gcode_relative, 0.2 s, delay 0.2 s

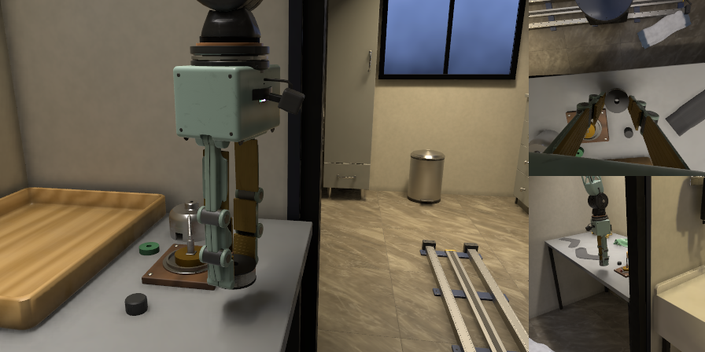R 723 43 856, 1 0 -100, 22 98 0, 56. Base. Camera 579 557 1108, 19 -95 -26, -98 -19 -1

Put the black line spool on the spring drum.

G91 G1 X29.2 Y-30.1 Z20.7 A0.0 B0.0 C0.0 S47.3
